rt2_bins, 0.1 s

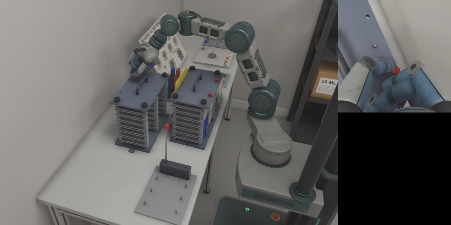R 682 -90 253, 53 27 -80, 43 -90 -2, 10, tips 0 -13 157, -15 0 128, 0 16 153, 23 0 97. Base. Camera 166 965 951, 25 -75 -62, -95 -32 1

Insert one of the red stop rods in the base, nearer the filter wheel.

0 128 128 126 128 128 128 255 128 128 128 128 128 128 128 128 128 128 128 128 128 128 128
